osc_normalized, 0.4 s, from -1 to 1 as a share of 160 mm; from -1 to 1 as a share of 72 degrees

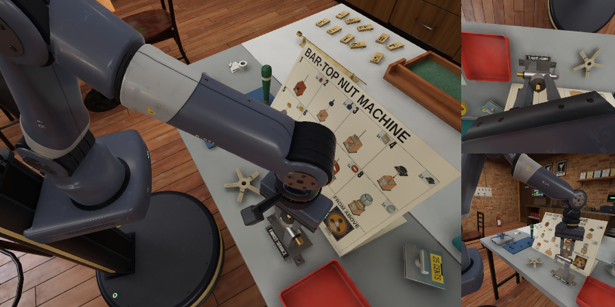R 497 -239 146, -1 1 -100, -59 81 1, 28. Base. Camera 400 -405 646, 3 57 -82, 97 -20 -11

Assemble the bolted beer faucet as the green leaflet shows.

[0.005, -0.001, -0.001, -0.013, 0.000, -0.624, 0.99, 0.000, 0.000, 0.000]
